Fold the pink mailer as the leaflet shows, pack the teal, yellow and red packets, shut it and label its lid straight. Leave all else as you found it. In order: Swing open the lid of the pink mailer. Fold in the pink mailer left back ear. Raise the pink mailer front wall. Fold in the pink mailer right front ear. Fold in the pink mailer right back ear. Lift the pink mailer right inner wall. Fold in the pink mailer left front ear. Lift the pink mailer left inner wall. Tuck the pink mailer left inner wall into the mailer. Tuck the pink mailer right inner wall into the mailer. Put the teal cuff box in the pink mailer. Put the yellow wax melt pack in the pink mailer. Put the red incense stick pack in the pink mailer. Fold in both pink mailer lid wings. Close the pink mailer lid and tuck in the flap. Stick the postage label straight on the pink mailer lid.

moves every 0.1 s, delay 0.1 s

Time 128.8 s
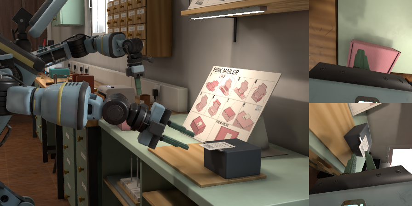C509 R528568513591541511541409505027e402538511 L484561704513599504530500405000e410507739

hold
hold
hold
hold
L500500499
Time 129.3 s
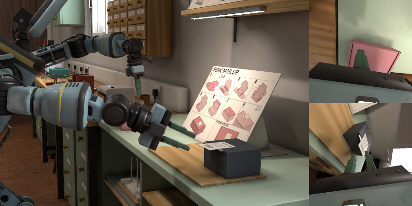C509 R528568513591541511541409505027e402538511 L484561704513599504530500405000e410507739

hold
hold
hold
R508502500
R516504500
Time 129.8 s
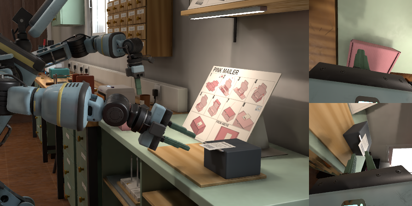C509 R529568513591541511541409505027e404537512 L484561704513599504530500405000e410507739

R520505501 L500500500
R518505500
R516504501
R514503501
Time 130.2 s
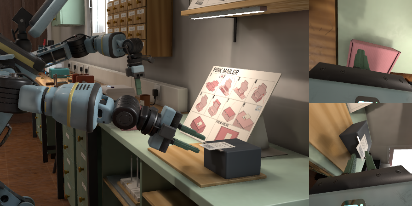C509 R537570513591541511541409505027e412537515 L484561704513599504530500405000e410507739

R509502501
hold
R500500500
R500500500500500500495
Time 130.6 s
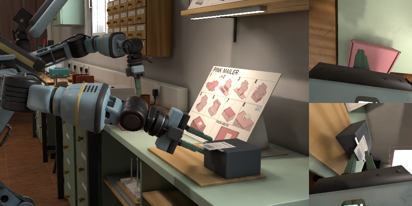C509 R540570514591541511541409505027e414537517 L484561704513599504530500405000e410507739

R500500500
R500500500500500500495
hold
R500500500500500500495
